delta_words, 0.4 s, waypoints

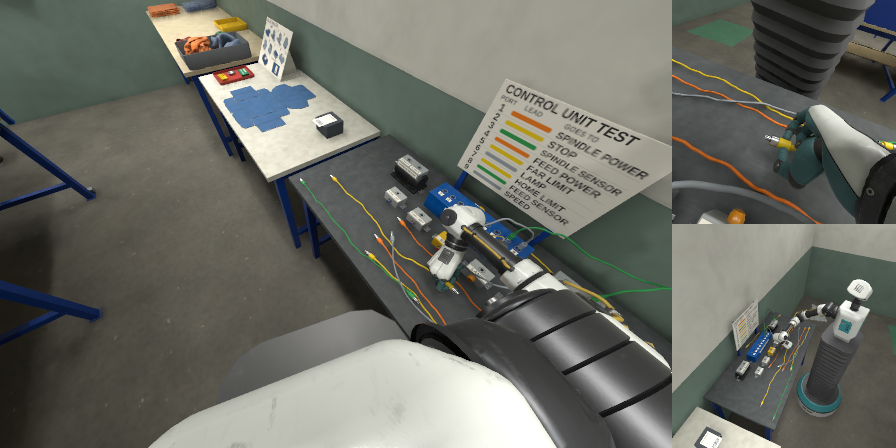R 345 683 236, 31 90 -30, -81 8 -58, 3, tips 18 34 106, 19 59 107, 7 45 63, -10 44 55, -22 42 50. Base. Head -18 55. Camera 730, 0 82 57, 100 0 0

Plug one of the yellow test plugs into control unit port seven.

R left 2 up 21 away 7 tipaway 3 cw 9 tipright 12 close 3t502509496i502491495m500500499r500500500l500500500 B500500500 E500500
